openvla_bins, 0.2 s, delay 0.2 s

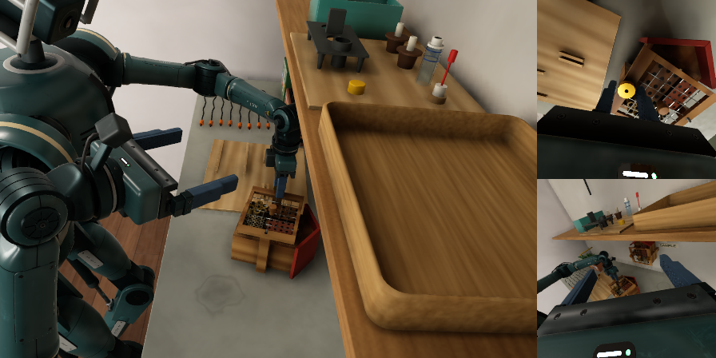R -91 -26 551, 69 -25 68, 68 55 -49, 110. L 28 24 1105, -10 80 60, 10 60 -79, 35. Base. Camera 822, 11 -80 -60

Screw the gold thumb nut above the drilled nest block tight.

128 128 128 128 128 128 255 128 128 128 128 128 127 82 128 128 128
